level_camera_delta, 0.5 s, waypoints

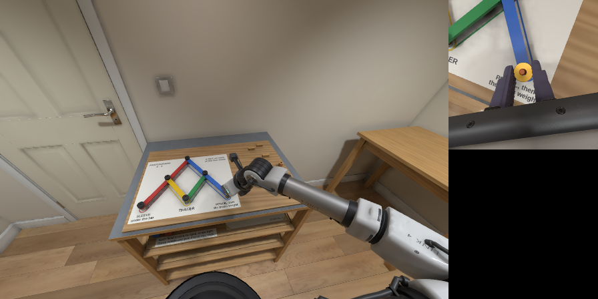R 15 494 379, -36 84 41, 75 0 66, 24. Base. Camera 1372, 0 62 79, 100 0 0

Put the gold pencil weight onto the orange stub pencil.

R500501500500500500511 B500500500
